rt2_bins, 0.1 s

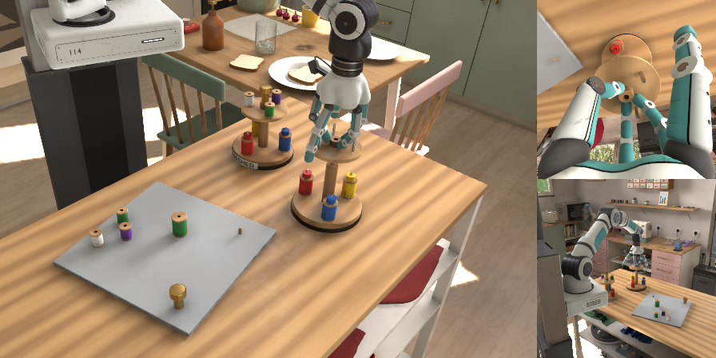R 639 356 188, 0 0 -100, 77 64 0, 18, tips 0 -18 146, 94 -31 143, 10 13 146, -10 14 146, -90 -29 145. Base. Camera 1370 -234 754, -69 41 -59, 48 88 5

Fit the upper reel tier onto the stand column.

0 128 128 125 128 128 128 249 128 128 128 128 128 128 128 128 128 128 128 128 128 128 128 128 128 128
